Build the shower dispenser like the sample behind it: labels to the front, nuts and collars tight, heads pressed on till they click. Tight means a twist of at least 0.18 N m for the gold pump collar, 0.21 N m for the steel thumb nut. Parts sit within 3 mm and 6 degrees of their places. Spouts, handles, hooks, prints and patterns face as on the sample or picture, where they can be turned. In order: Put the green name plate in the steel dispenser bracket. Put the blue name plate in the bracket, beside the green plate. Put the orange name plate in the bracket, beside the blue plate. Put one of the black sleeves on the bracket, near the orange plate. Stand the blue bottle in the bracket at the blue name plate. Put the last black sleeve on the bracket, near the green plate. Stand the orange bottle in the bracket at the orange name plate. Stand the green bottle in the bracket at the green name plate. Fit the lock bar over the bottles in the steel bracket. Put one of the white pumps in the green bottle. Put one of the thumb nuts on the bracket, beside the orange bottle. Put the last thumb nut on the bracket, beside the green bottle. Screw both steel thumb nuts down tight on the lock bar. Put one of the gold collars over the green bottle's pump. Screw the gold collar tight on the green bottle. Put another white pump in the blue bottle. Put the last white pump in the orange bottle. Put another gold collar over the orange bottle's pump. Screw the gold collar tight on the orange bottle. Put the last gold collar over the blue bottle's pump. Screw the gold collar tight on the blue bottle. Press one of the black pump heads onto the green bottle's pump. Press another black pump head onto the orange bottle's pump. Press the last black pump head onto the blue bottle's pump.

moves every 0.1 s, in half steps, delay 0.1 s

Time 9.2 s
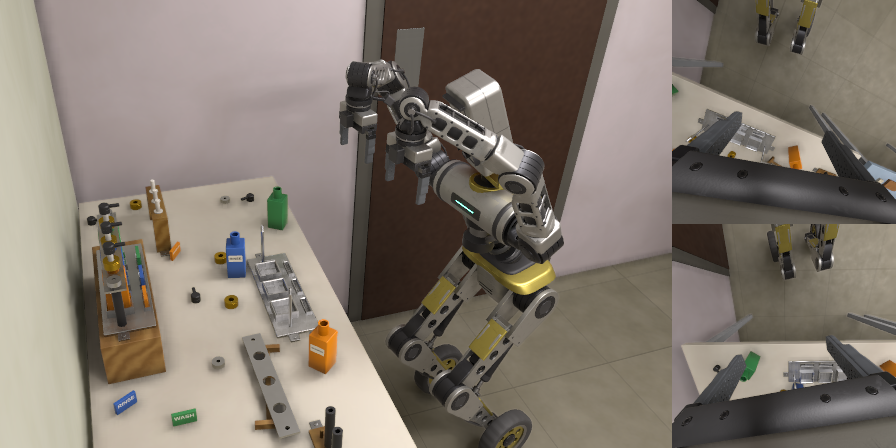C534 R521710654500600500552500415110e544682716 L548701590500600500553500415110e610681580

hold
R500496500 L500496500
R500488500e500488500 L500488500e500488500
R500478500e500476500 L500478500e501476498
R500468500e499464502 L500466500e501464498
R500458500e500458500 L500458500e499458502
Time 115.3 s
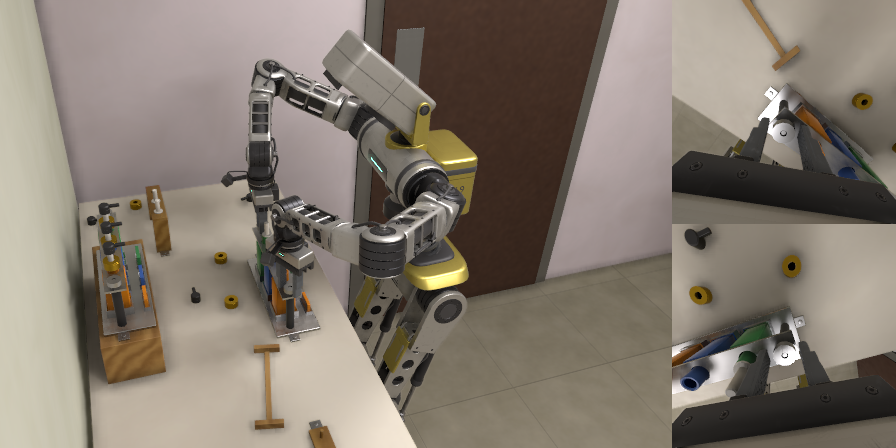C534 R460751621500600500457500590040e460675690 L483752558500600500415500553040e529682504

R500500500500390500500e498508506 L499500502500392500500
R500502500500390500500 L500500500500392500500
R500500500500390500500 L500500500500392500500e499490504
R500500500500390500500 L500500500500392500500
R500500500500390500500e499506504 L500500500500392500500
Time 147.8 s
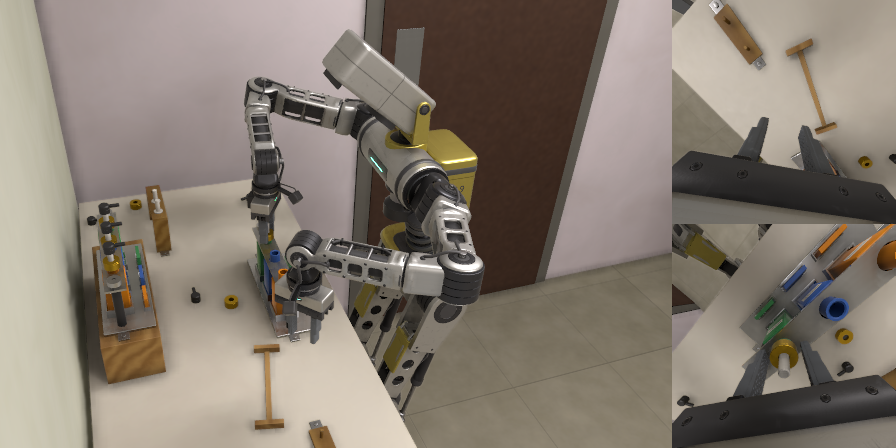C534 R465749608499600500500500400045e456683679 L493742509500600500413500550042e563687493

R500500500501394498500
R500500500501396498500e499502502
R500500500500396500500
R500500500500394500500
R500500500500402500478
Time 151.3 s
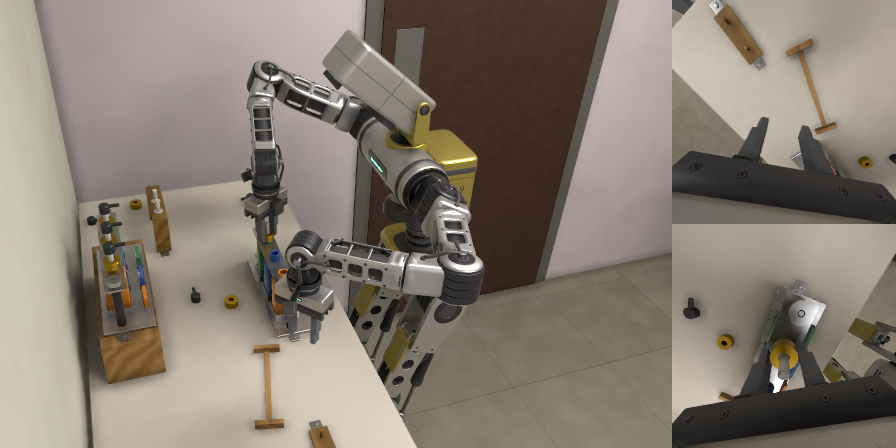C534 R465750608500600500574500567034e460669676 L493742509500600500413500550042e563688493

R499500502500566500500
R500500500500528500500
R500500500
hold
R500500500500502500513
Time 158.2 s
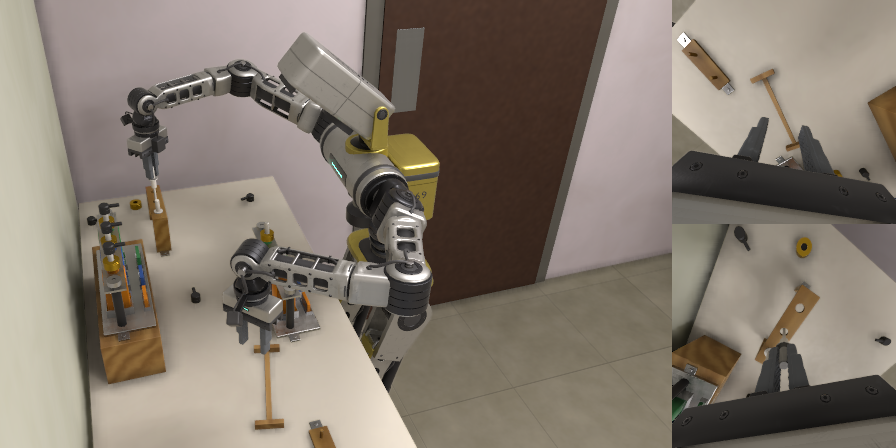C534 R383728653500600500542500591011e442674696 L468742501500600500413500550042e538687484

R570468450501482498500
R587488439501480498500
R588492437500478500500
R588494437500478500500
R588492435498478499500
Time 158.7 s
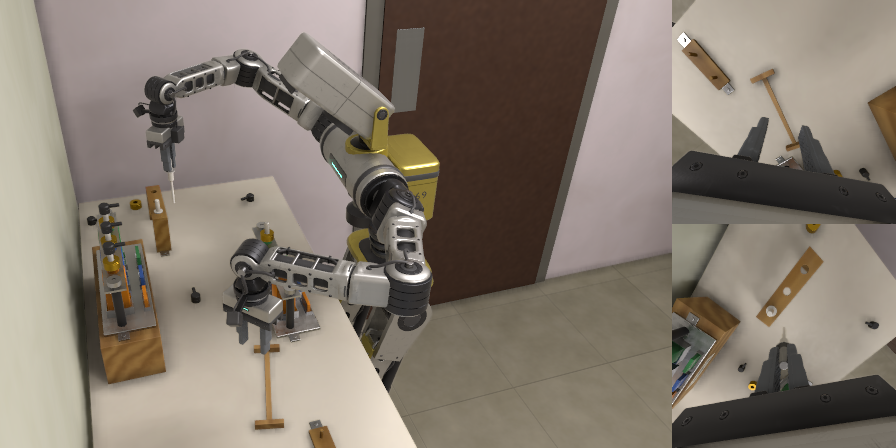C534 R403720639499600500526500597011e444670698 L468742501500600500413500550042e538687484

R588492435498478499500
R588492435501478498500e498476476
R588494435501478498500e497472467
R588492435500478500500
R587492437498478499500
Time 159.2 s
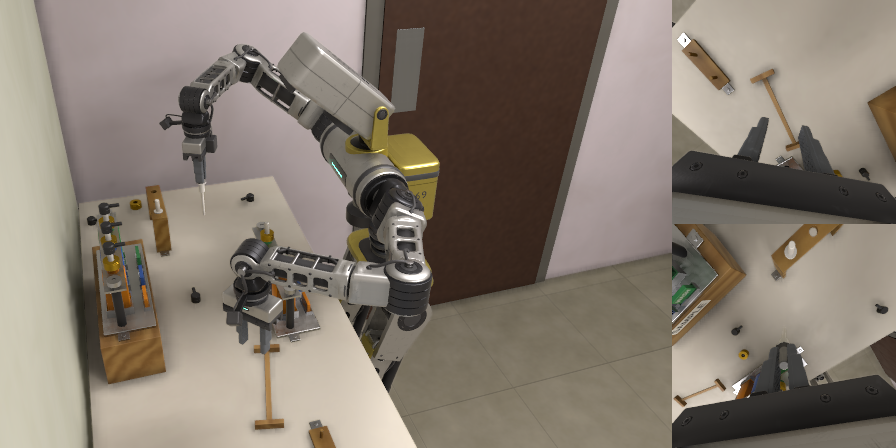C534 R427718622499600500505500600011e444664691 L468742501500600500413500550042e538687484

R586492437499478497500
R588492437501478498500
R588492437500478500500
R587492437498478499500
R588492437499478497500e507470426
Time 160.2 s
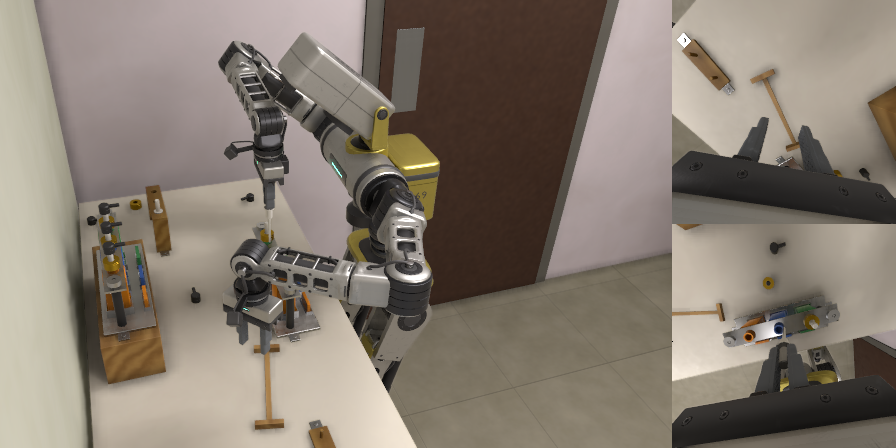C534 R470716590500600500468500595011e445652657 L468742501500600500413500550042e538687484

hold
hold
hold
R499510497
R497520497
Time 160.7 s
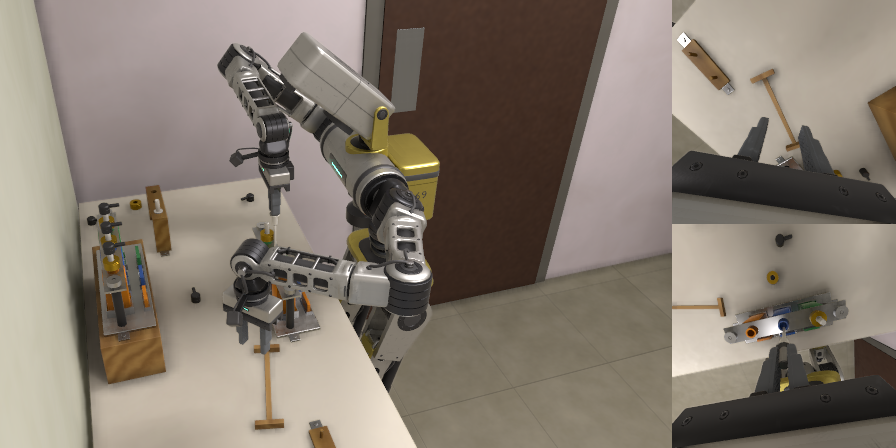C534 R472718590500600500467500594011e445653656 L468742501500600500413500550042e539687484

R496528499
R498534499
R500554500
R500576500
R500586500
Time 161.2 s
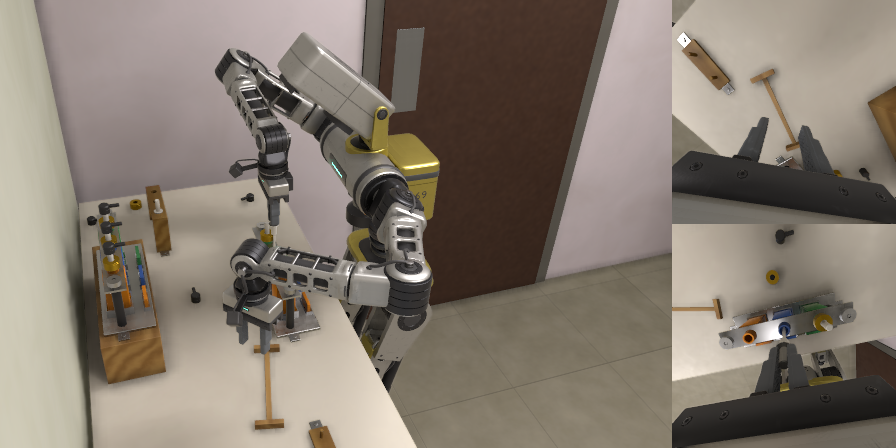C534 R471729589500600500467500594011e442657653 L468742501500600500413500550042e539687484

R500584500
R502562501
R500538500
R500516500500500500500
hold
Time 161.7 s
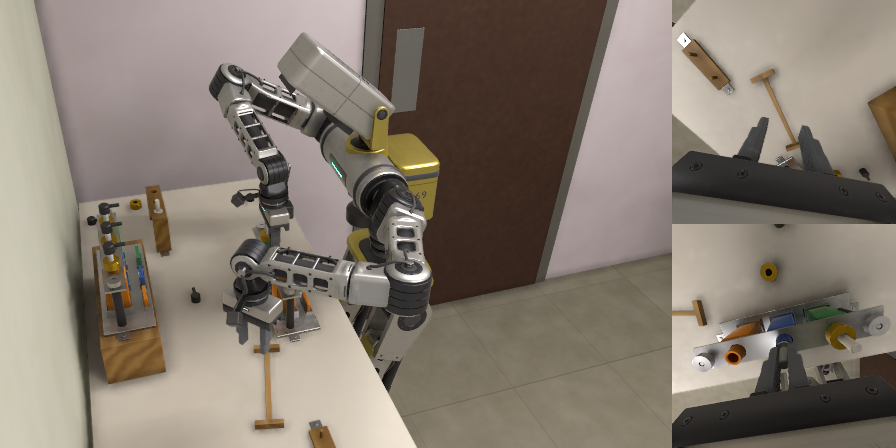C534 R471746589500600500467500594011e440663648 L468742501500600500413500550042e539687484

hold
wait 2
R500500500500500500513
R500496500
R500476500
R495452502500500500506
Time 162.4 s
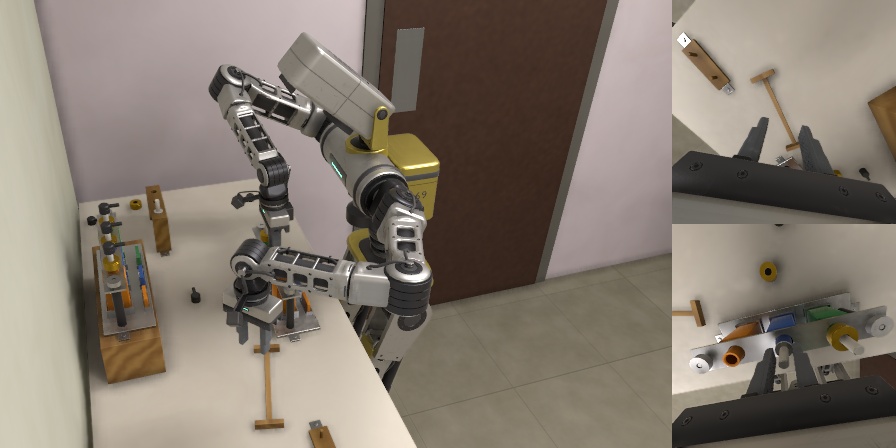C534 R471745589500600500467500594024e440662649 L468742501500600500413500550042e539687484

R471446515500498500500
R444454533500494500500
R422474549500492500500
R410492558500492500500e491516588
R403502559500492500500e494522585
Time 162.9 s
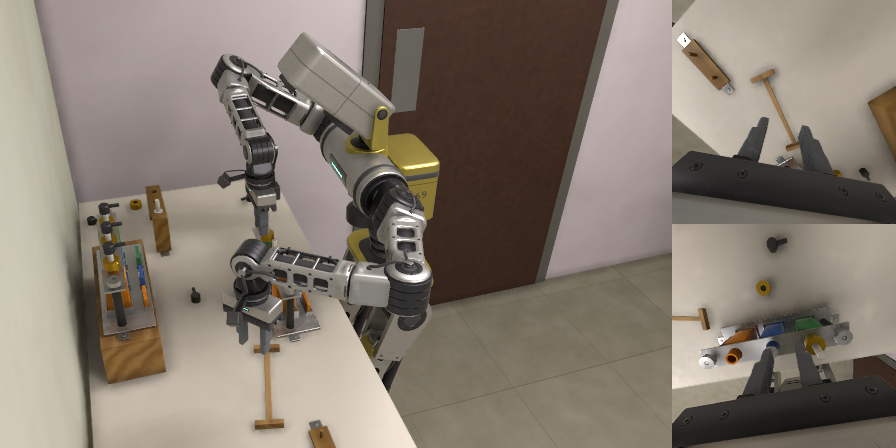C534 R458734597500600500463500593030e439662667 L468742501500600500413500550042e539687484

R403502559500490500500e498524578
R403502559502490501500
R403502559502492501500
R403502559500492500500
R403502559500490500500
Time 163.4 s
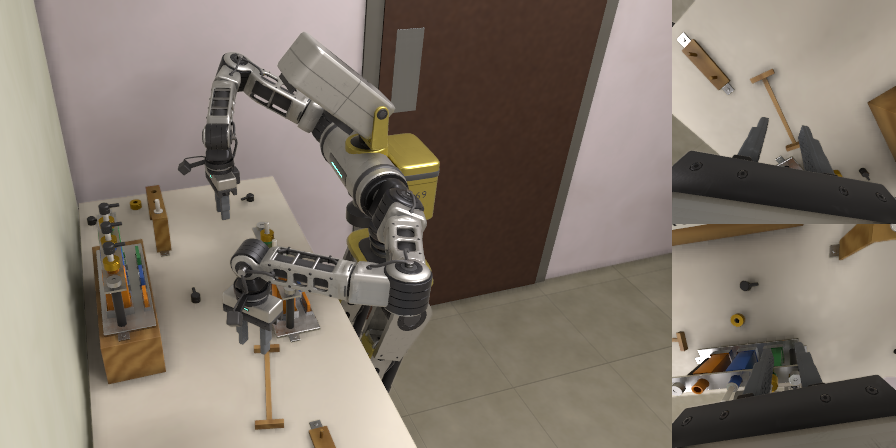C534 R432735613501600500456500590030e439670686 L468742501500600500413500550042e539687484

R403502559501490503500
R404502558501490503500
R404500558500490500500
R404500558500490500500
R403502559499492502500e499510504
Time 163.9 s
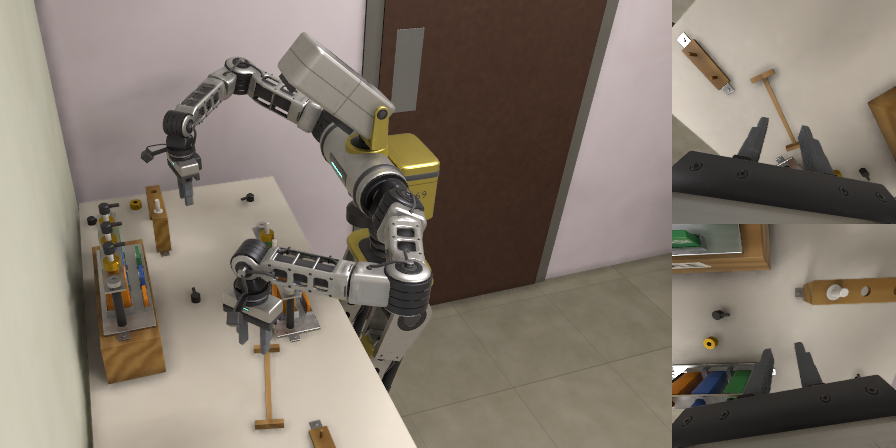C534 R406735629501600500448501585030e440676693 L468742501500600500413500550042e539687484

R408504557501492503500
R430514543501492503500
R455524525
R480518510
hold
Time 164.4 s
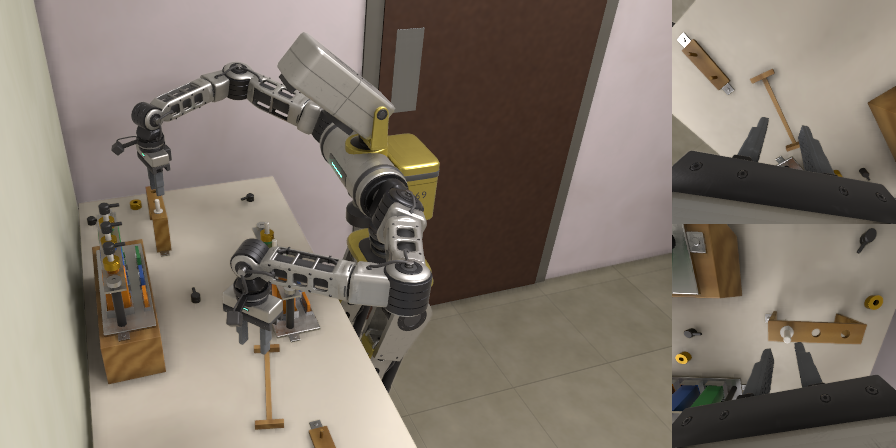C534 R387739641500600500443500582030e438679692 L468742501500600500413500550042e539687484

hold
R500500500500500500500
hold
R500508500
R501524498
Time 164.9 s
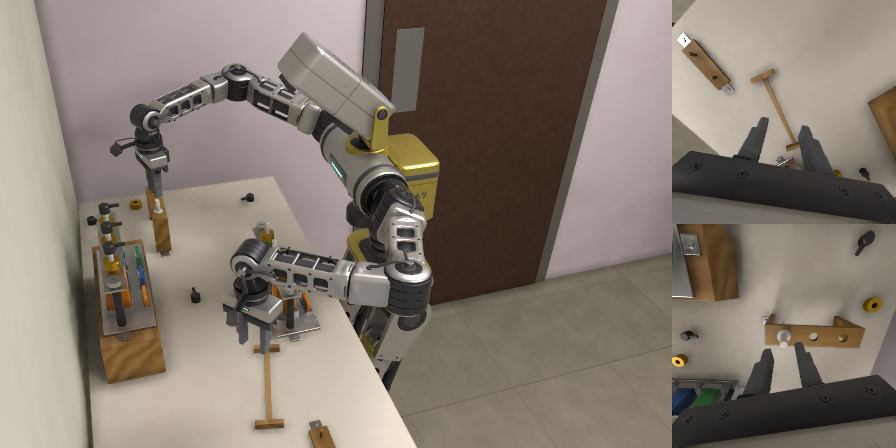C534 R387739641500600500443500582030e438679692 L468742501500600500413500550042e538687484

R500540500
R499552502
R500550500
R500538500
R500522500
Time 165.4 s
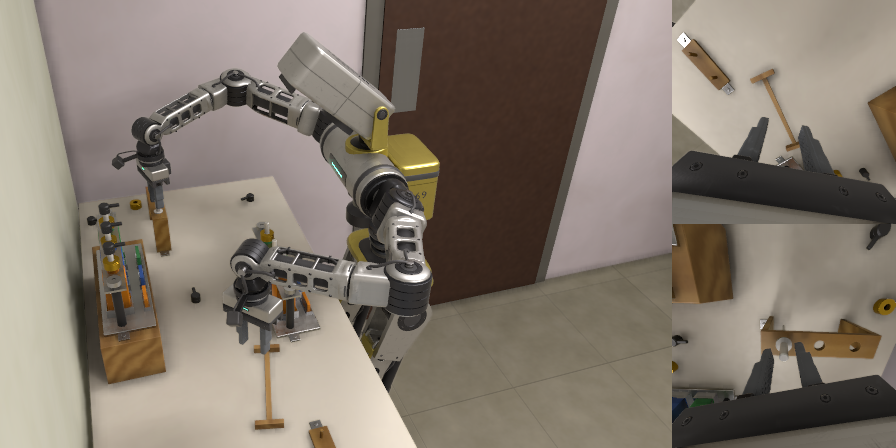C534 R387750641500600500443500582030e437684691 L468742501500600500413500550042e538687484

hold
hold
R500500500500500500478
hold
hold
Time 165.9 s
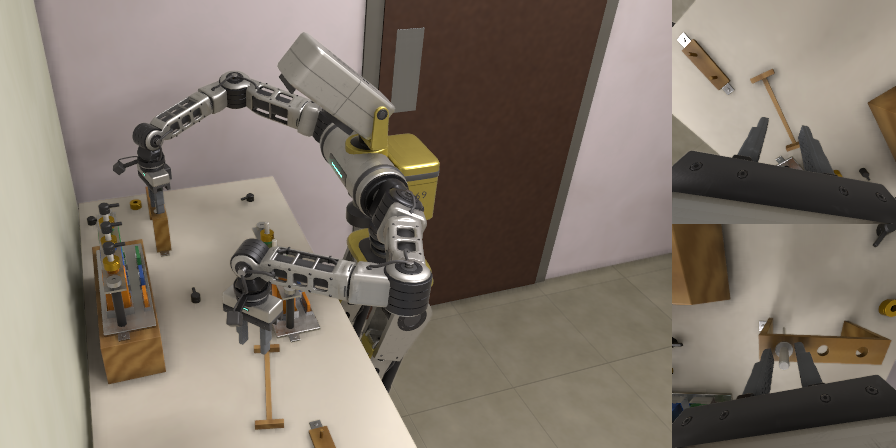C534 R387752641500600500443500582013e437684691 L468742501500600500413500550042e539687484

hold
hold
R500500500500500500497
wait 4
R500474500
R500446500
R500418500
R501400498e508456494
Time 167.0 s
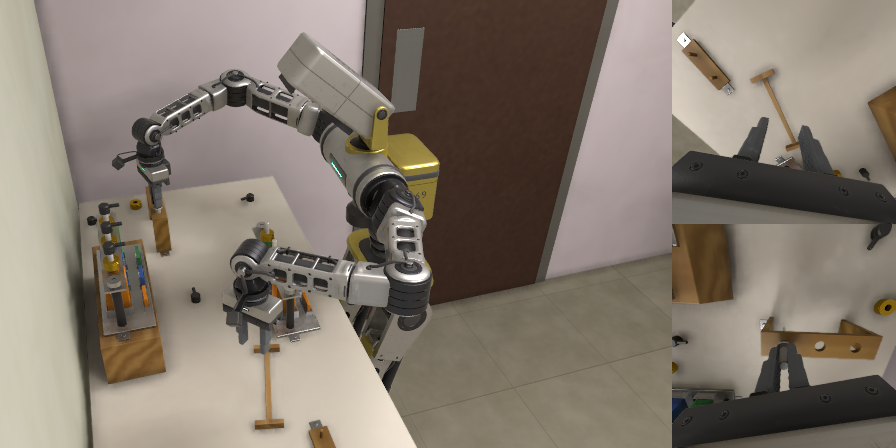C534 R387744641500600500443500582011e438681692 L468742501500600500413500550042e539687484

R506392494
R518400485
R546436465500496500500
R573472443500492500500
R587490433501492498500
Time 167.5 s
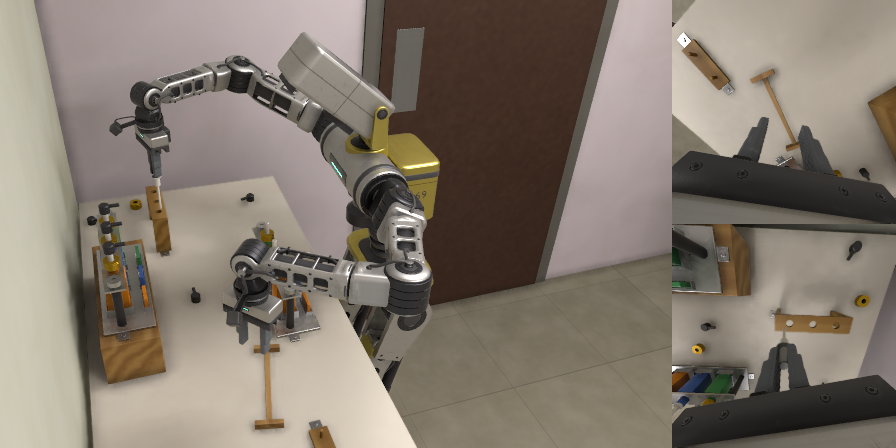C534 R394722635499600500441500581011e440671691 L468742501500600500413500550042e538687484

R588492429501494498500
R588494431500494500500e503474478
R589494432498492499500
R589492432499492497500
R588492431501494498500
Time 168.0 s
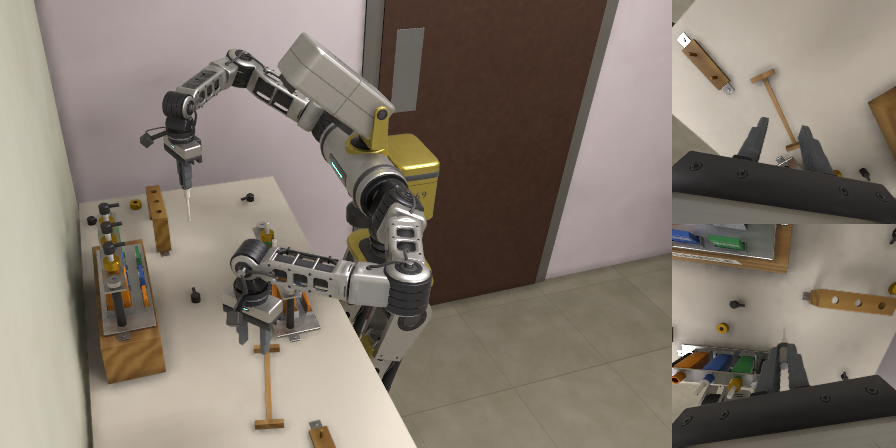C534 R418719617500600500436500577011e441665684 L468742501500600500413500550042e538687484

R588492431500494500500
R588492431498494499500
R587492433498492499500
R587492433500492500500e508472433
R589492432501492498500e513470426
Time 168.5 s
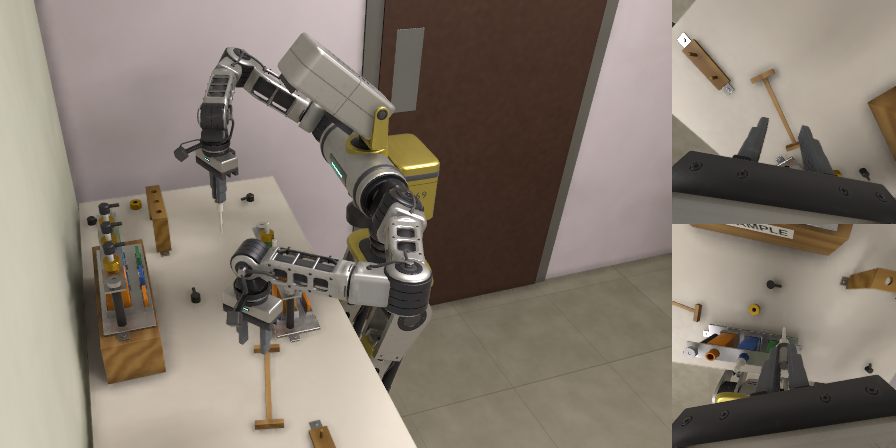C534 R442717598500600500431500573011e441659668 L468742501500600500413500550042e538687484

R589490432498494499500
R588492431498494499500
R588492431500492500500
R588492431500492500500
R584494436498494499500
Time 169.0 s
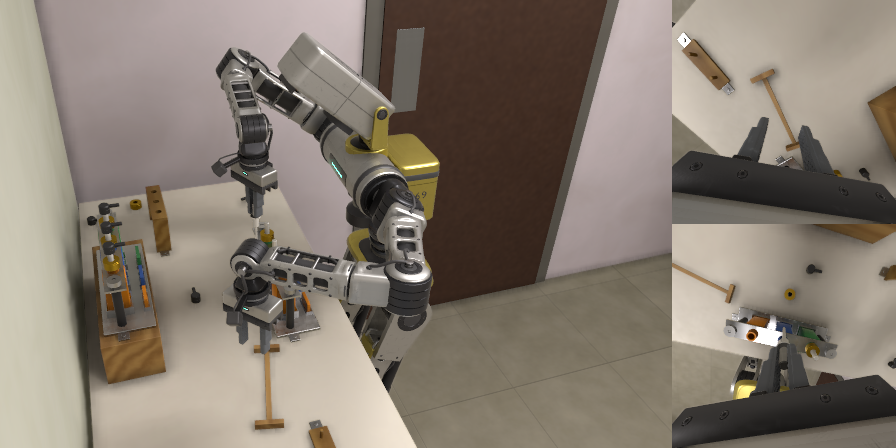C534 R466715580500600500427499568011e447653646 L468742501500600500413500550042e538687484

R563508452498496499500
R540520470
R518516485501498498500
R504506495
hold
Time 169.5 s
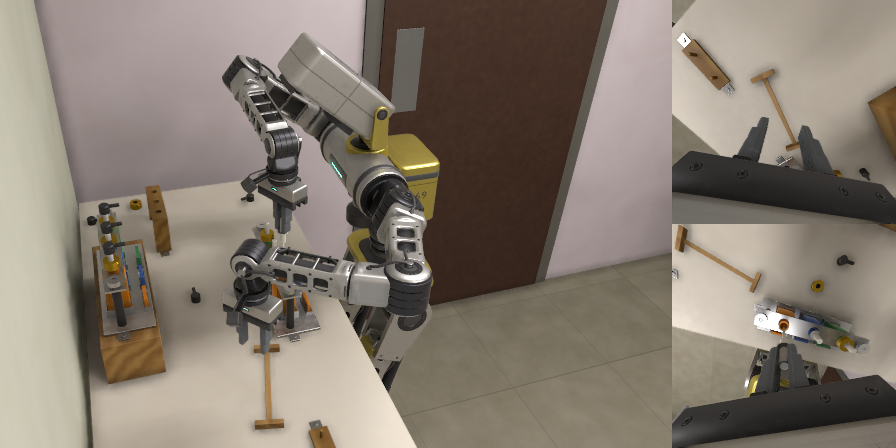C534 R478717570500600500424500565011e451653636 L468742501500600500413500550042e538687484

hold
R500512500
R500522500
R500528500
R498532499
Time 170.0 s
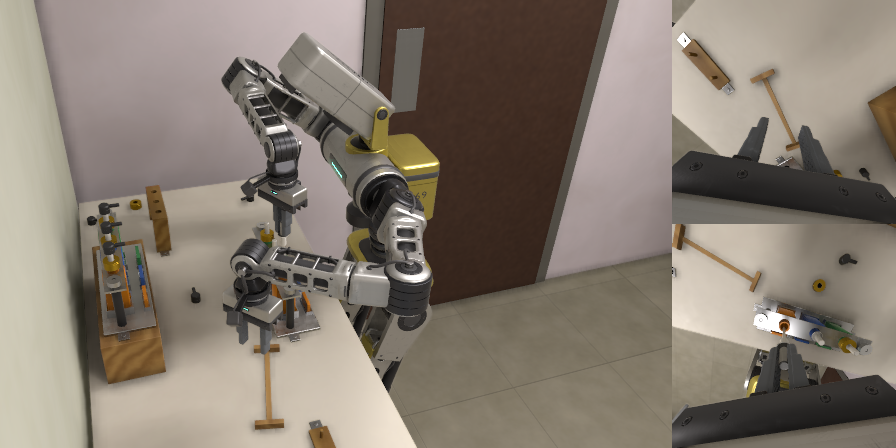C534 R478721570500600500424500566011e450654636 L468742501500600500413500550042e539687484

R500554500
R500576500
R500588500
R500584500
R500564500e497518484
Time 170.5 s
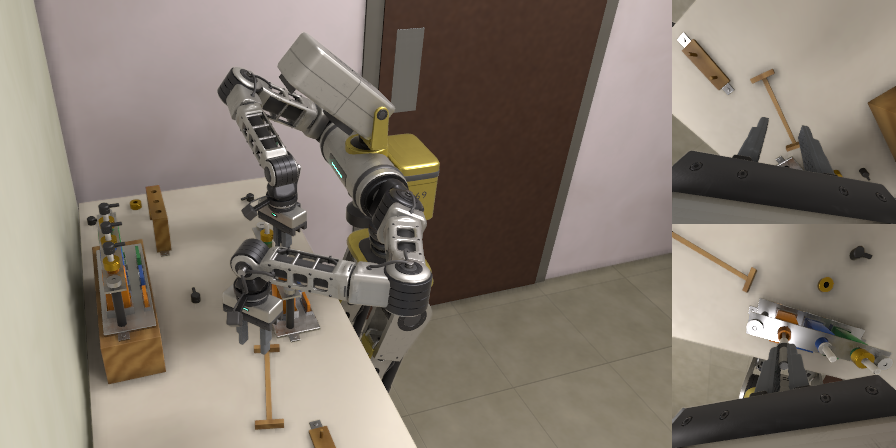C534 R478739570500600501424500565011e447662631 L468742501500600500413500550042e539687484

R500540500
R500518500
hold
hold
R500500500500500500513
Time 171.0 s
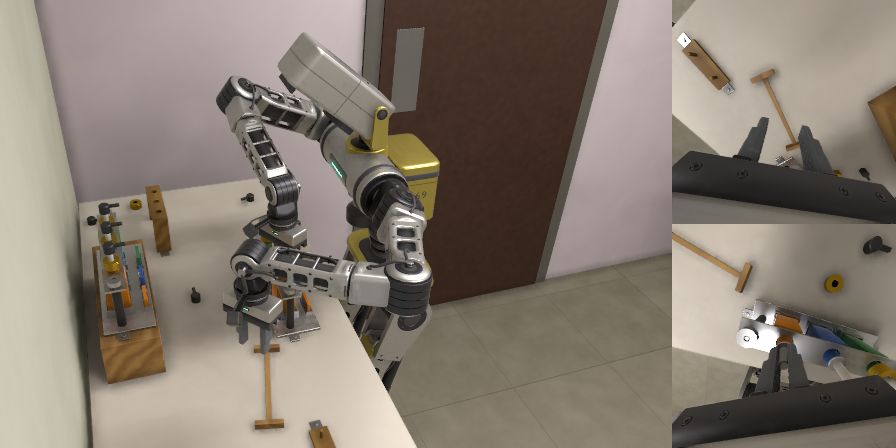C534 R478746570500600500424500565011e448663629 L468742501500600500413500550042e539687484

R500496500 L499498502
R500478500 L495492515500494500500
R497456503500500500533 L490490535500486500515
R480448521500502500500 L481504561500474500500
R459452539499504502500 L474524582500466500500
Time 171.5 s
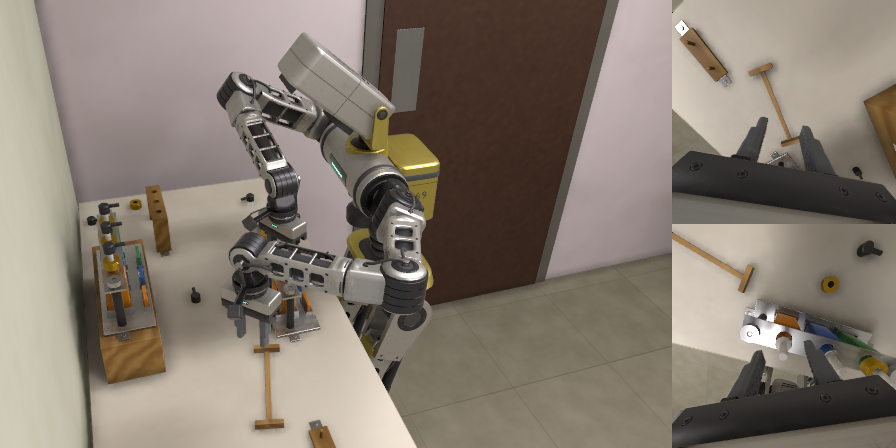C534 R476738572500600500425500566057e447660634 L466741508500600500409500540057e534686485

R440474557499508502500 L470536591500462500500
R427498570499510502500 L470538593500460500500e429490515
R423510575499510504500 L472536594500460500500e425490521
R422510577499508504500 L472536594500460500500e421492527
R422510577499508504500 L472536592502460501500e421498532
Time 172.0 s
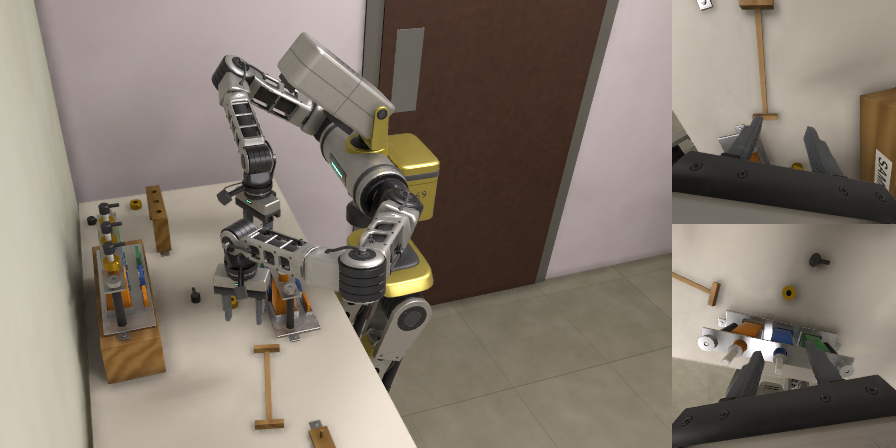C534 R458736590498600499430499572057e441659657 L458751533500600499400500506057e515684490

R423510575499510502500 L470536591502460501500e419502539
R423510575501510503500 L470536591502460501500e418506546
R421510574501510504500 L472536594500460500500
R423510575499510504500 L472536594500460500500
R423510575499508504500 L472536594502460501500
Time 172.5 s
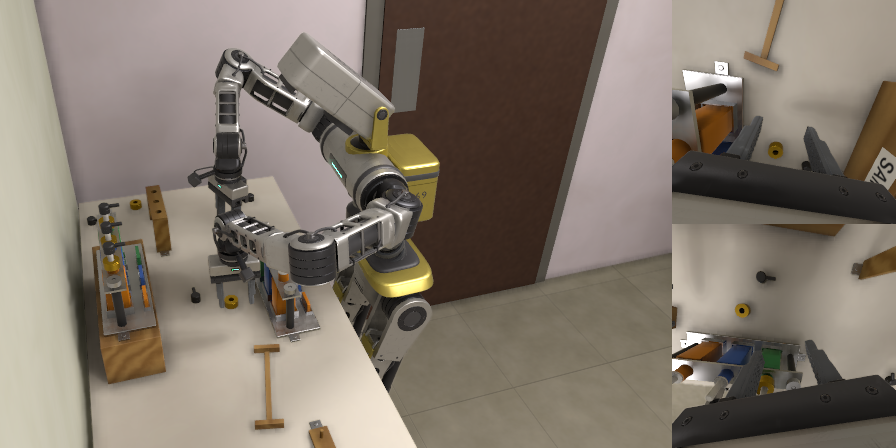C534 R437739610495600498437499578057e440664681 L450761558501600499405500469057e492686503

R422510577499508504500e515520573 L472536592502460501500
R422508577499510504500 L472536588499462502500
R421508574499510504500 L479538567499472502500e454516558
R421510574499510504500 L488538540502484501500
R424510573499510504500 L494526517502492501500
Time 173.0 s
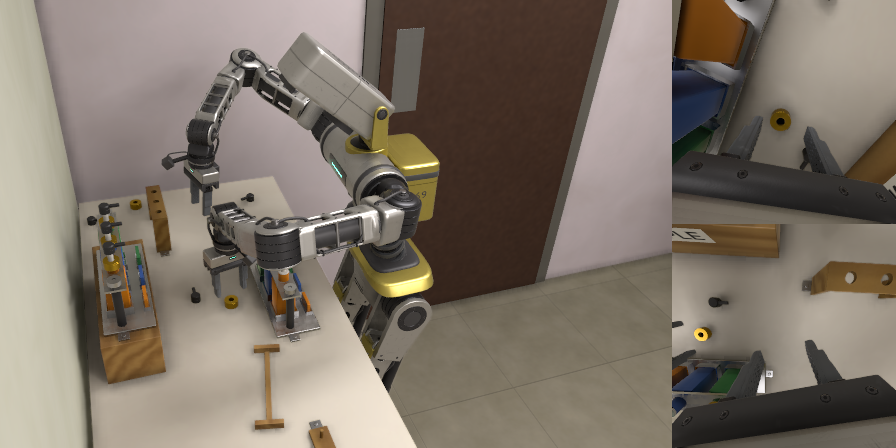C534 R415742631492600496444498583057e444671699 L445771578500600500417500444057e478691519

R423510575499510504500
R422510577499508504500
R423508575499508504500
R423508575499510502500
R421510574499510504500
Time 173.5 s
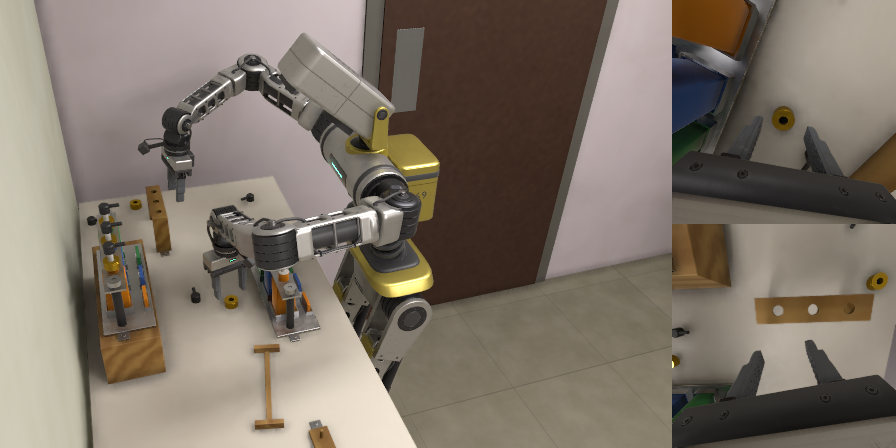C534 R395744651489599496451498587057e447678707 L444772578500600500418500443057e478692519

R423510575499510504500
R423508575499510504500
R423508575497510503500
R421512574497508503500
R424516573499508504500
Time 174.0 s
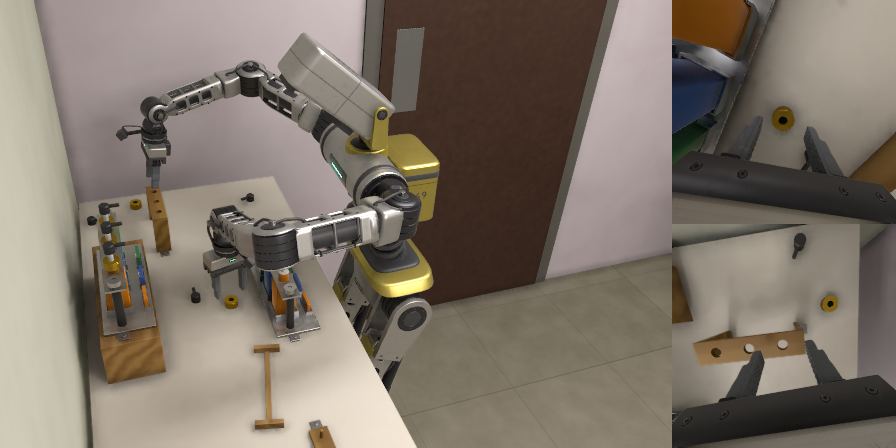C534 R374747672487599494459500591057e445683706 L444772578500600500418500443057e478692519

R425522569499510504500
R434538562499508504500
R444556552499506504500
R460574537
R474582521499504502500
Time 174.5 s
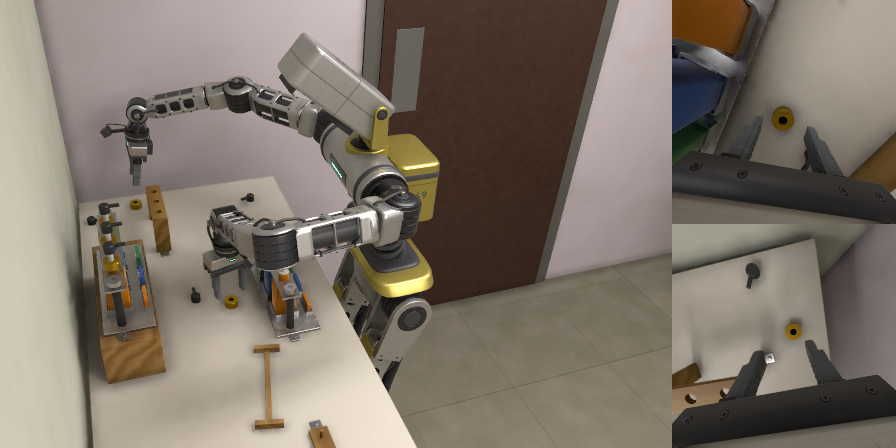C534 R358759687484599494465501594057e438693696 L444772578500600500418500443057e478692519

R488574511
R495556502
R498530499
R499510497
hold
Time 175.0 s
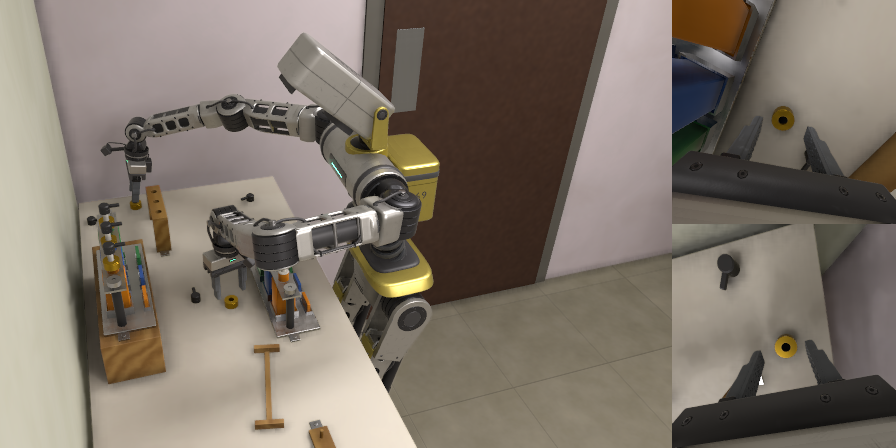C534 R356772688484598494466501594057e436701691 L444772578500600500418500443057e478692519

hold
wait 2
L502510501
L502522501
L502534501
L502538501
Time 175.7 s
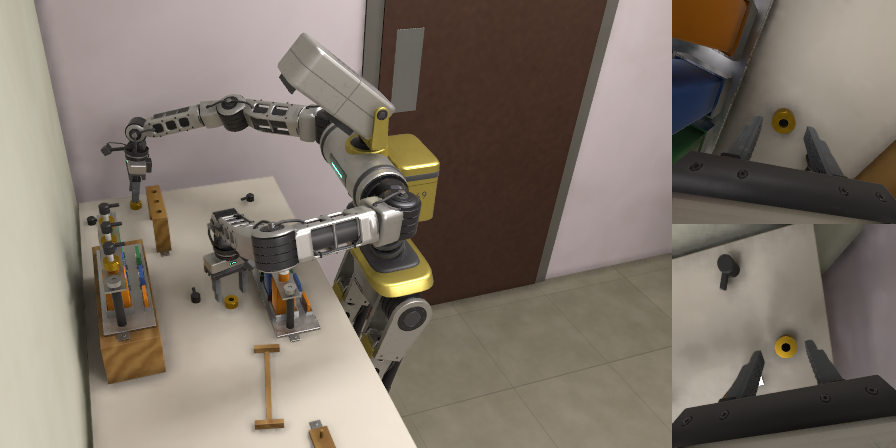C534 R356772688484598494466500594057e436701691 L445776578500600500418500443057e478695520

L500532500
L500520500
L500510500
hold
hold
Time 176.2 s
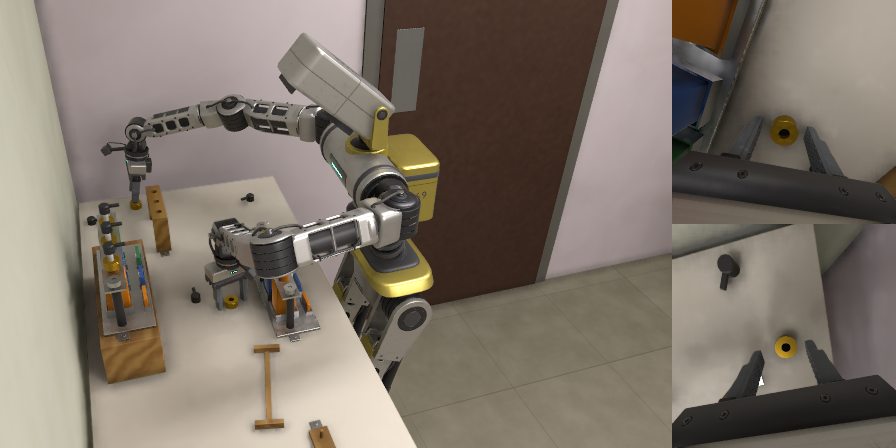C534 R356772688484598494466500594057e436701691 L445781578500600500418500443057e477698520

L500500500500500500466
hold
hold
hold
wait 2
L501480498
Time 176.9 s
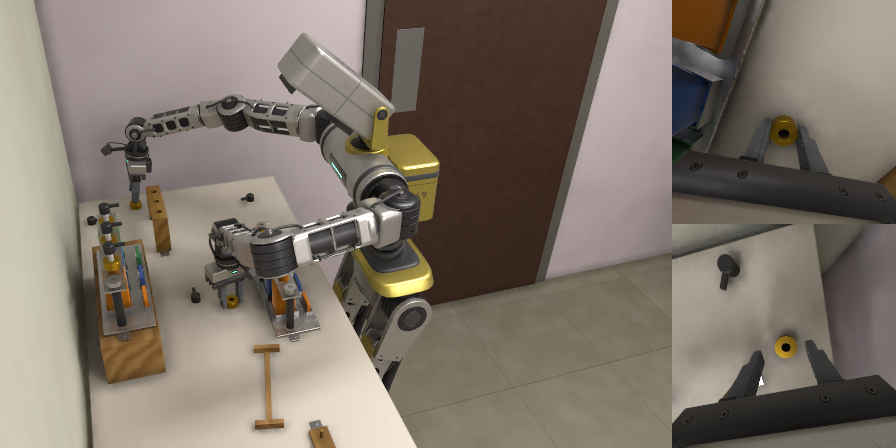C534 R356772688484598494466500594057e436701691 L445781578500600500418500443034e477698520

L503458499500498500500
L510430497500494500500
L520414496500490500500e514448484
L534408493500486500500e523440476
L548414489501480498500e528446474
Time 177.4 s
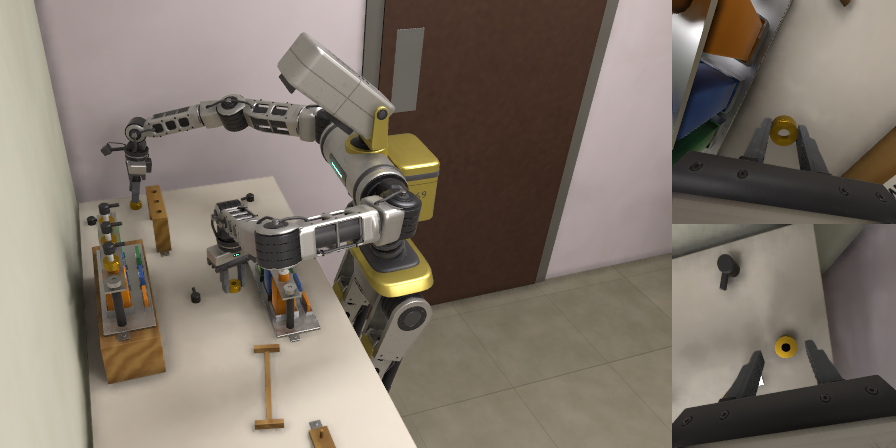C534 R356772688484598494466500594057e436701691 L449763577499600500422500437034e481687516

L558422486501474498500e537450466
L565426484500472500500
L569430484498470499500
L569430484499470497500
L569432484501470498500
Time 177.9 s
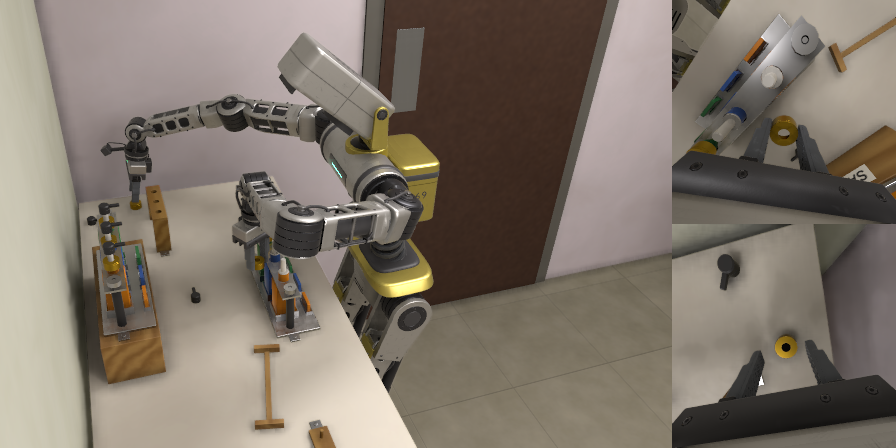C534 R356772688484598494466500594057e436701691 L466743573499600500441499419034e492674507

L567436485501470498500
L551462488501476498500
L532492492501486498500
L516504497500494500500
hold
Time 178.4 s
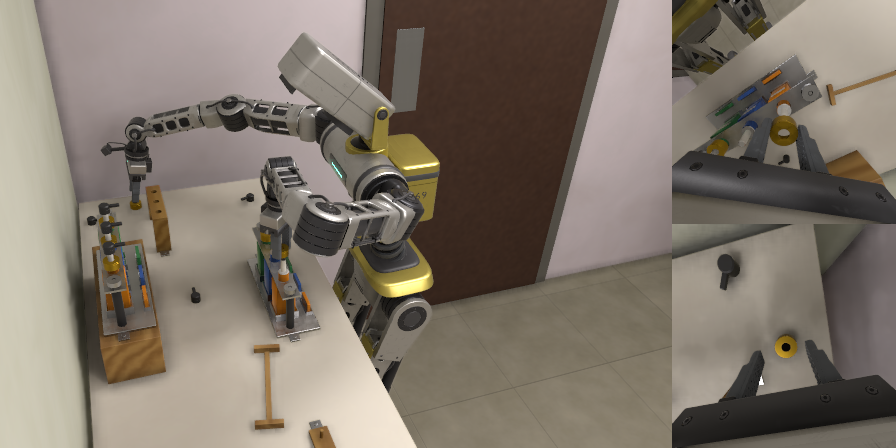C534 R356772688484598494466500594057e436701691 L478734570500600500456500410034e500670502

hold
hold
R499512502 L501510498
R499524502 L503522499e497504501
R499536502 L503528499e495506502
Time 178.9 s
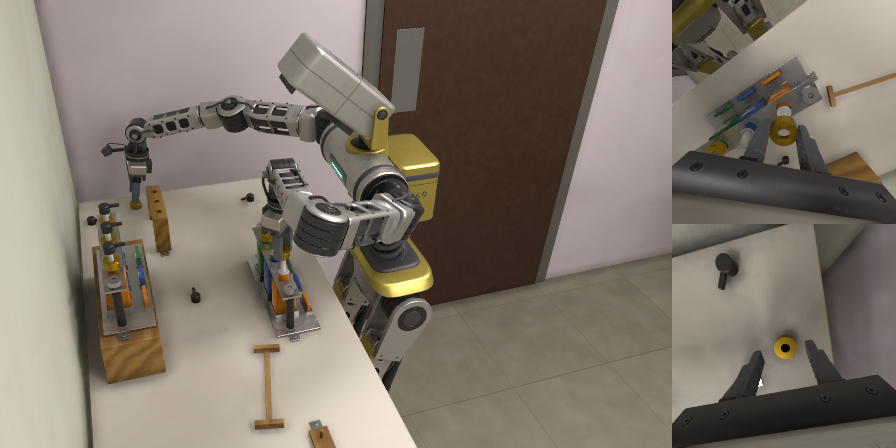C534 R356774688484598494466501594057e435703690 L478737570500600500456500410034e500670502

R500540500 L502530501
R500534500 L500540500
R500522500500500500466 L499548502
R500510500 L499542502
L499528502500500500500
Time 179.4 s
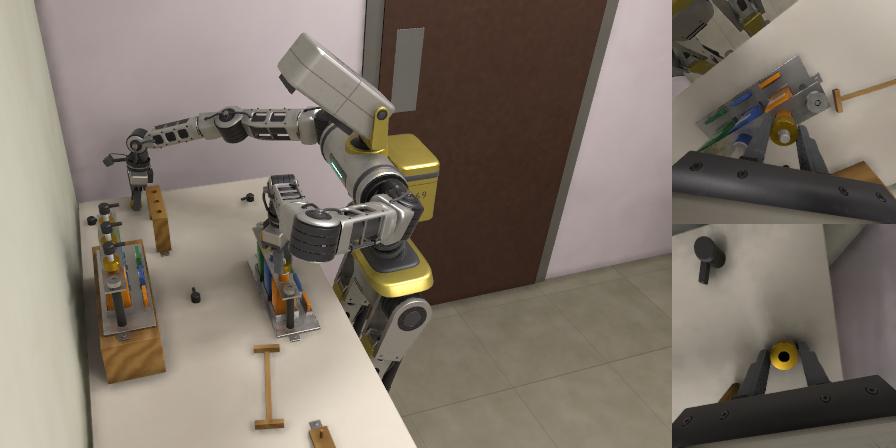C534 R356781689484598494466501594034e435708686 L478747571500600500456500410034e497675503

L500514500
L500504500
hold
hold
L500502500498542499500
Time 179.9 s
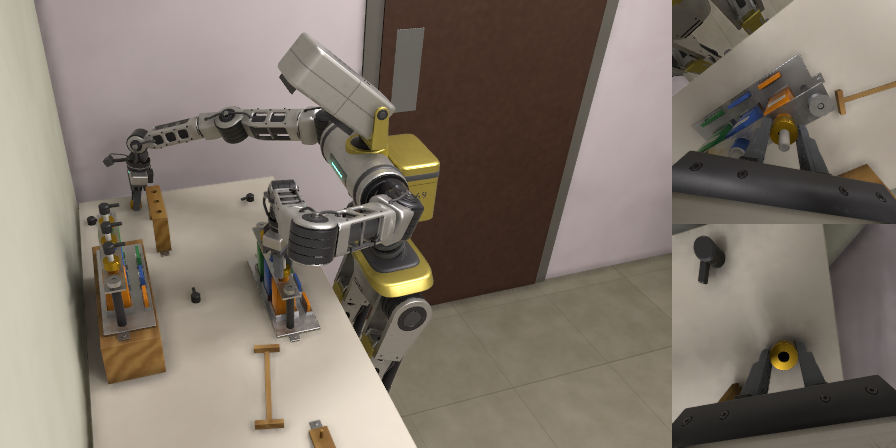C534 R356781689484598494466500594034e435708686 L478748571499600500456500410034e496676503

L500502500498584499500e497502501
L500502500498602499500
L500502500498604499500
L498502499500604500500
L499502497500604500500e501508498
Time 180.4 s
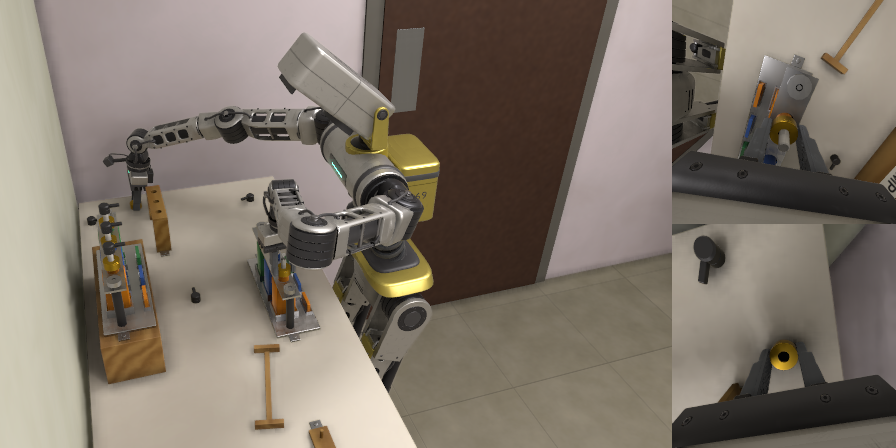C534 R356781689484598494466500594034e435708686 L478749571500600500403500475034e496678502

L500502500498604499500
L500502500498604499500
L500502500500604500500
L500502500500604500500e499510497
L500502500500604500500
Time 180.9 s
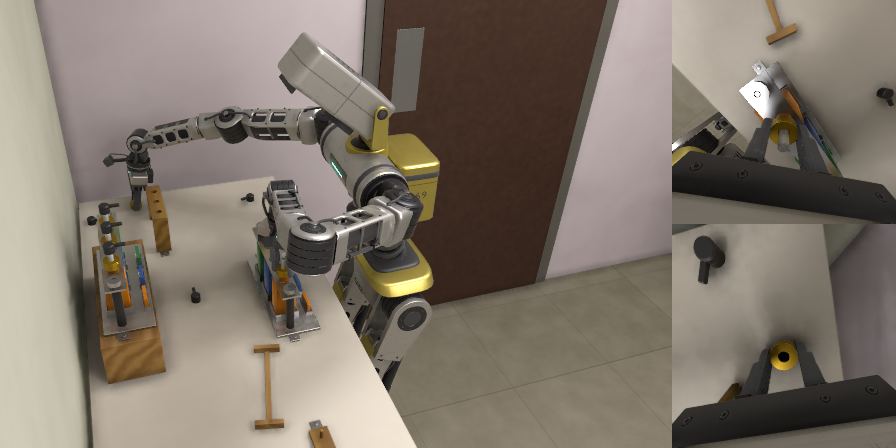C534 R356781689484598494466500594034e435708686 L478749571500600500423500564034e495681502

L500502500500604500500
L498502499500604500500e500504500
L498500499499604502500
L500500500499604502500
L500500500500600500500
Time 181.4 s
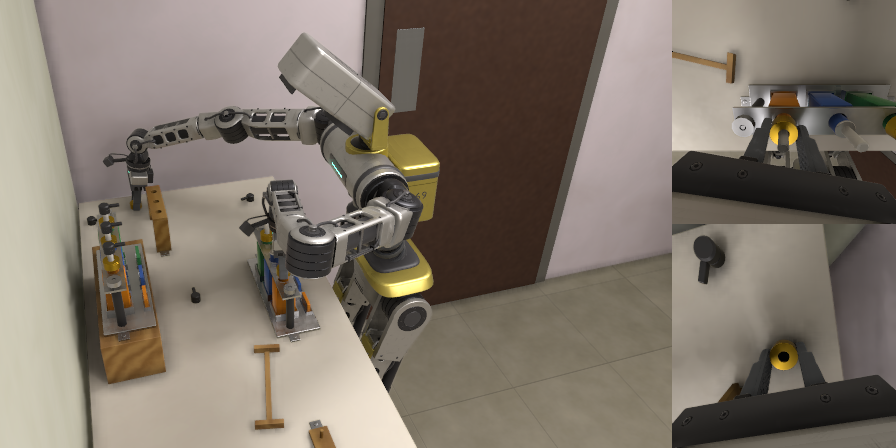C534 R356781689484598494466500594034e435708686 L478749571500600500509500600034e495683502

L498500499500576500500
L498500499500548500500e501500498
L498498499499536502500
L500498500499534502500
L500500500500534500500
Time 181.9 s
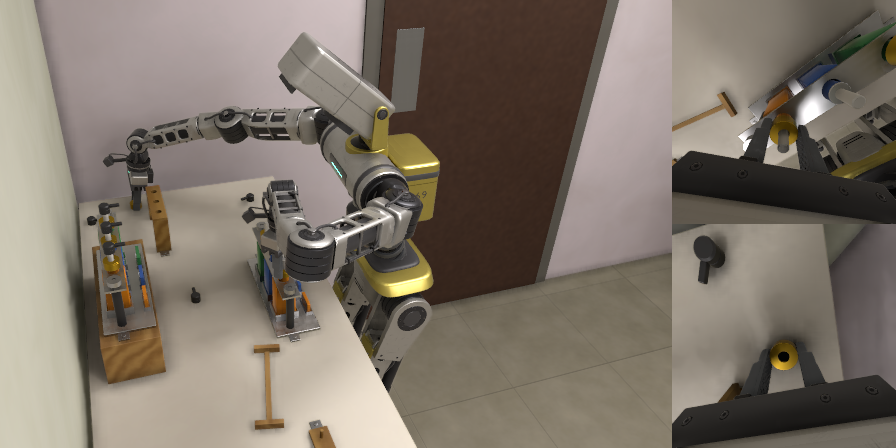C534 R356781689484598494466500594034e435708686 L478749571500600500556500583034e495684501

L498500499500538500500
L498500499500562500500
L498500499500580500511e500500500
hold
L500500500500500500500
